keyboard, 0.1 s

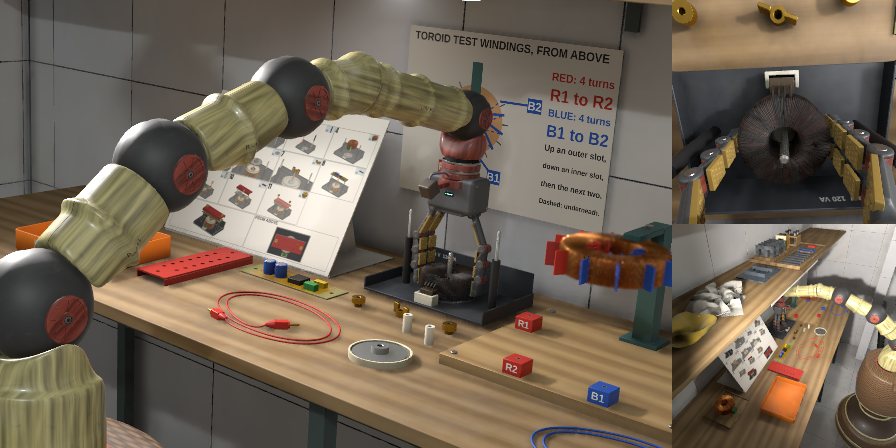R 222 551 1783, -1 100 -2, -75 0 66, 95. Base. Camera 585, 1 25 97, 100 -6 0

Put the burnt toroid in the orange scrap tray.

> a1 r4 s1 x10
